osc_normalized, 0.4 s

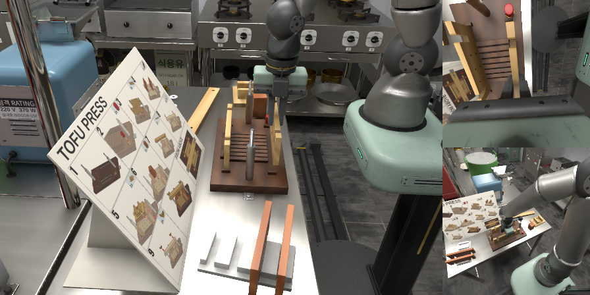R 353 117 116, -1 0 -100, -100 2 1, 11. Camera 443 861 522, 4 -83 -55, -100 -5 1

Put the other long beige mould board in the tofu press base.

[0.029, -0.097, -0.079, 0.007, -0.009, 0.022, 1.00]
